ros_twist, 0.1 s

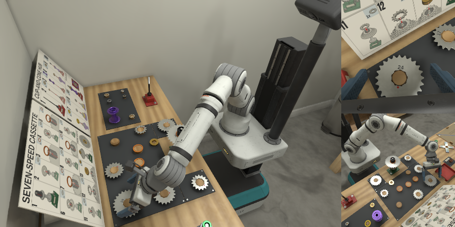R 708 300 59, 56 -29 -77, -46 -89 0, 110. Camera 721 701 762, -28 -70 -66, -94 35 3

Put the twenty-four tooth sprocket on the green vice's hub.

twist: {linear: {x: -0.001, y: 0.000, z: -0.058}, angular: {x: 0.00, y: 0.00, z: 0.00}}
gripper: {position: 0.110}
